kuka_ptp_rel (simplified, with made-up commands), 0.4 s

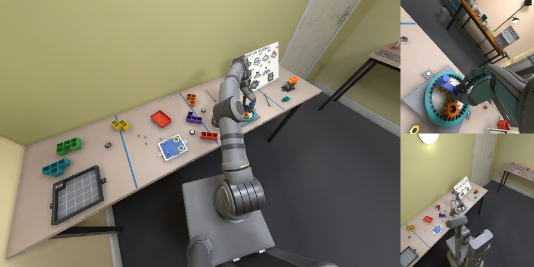R joints 0 62 -52 45 14 108 122, 477 -228 69, 0 0 -100, -94 -34 0, 21, tips 12 22 105, 20 56 106, 5 55 106. Torso joints 344. Base. Camera 10 142 587, 55 -13 -82, -23 -97 0

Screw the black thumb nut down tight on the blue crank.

PTP_REL {A1 -15.88, A2 -15.03, A3 -1.21, A4 28.89, A5 -13.79, A6 -31.28, A7 -25.79}
GRIP(31.2)
SET_thumb({thumb_x 0.2, thumb_y -6.0, thumb_z 0.1})
SET_index({index_x 0.1, index_y 6.0, index_z 0.2})
SET_middle({middle_x -0.1, middle_y 7.1, middle_z 0.3})
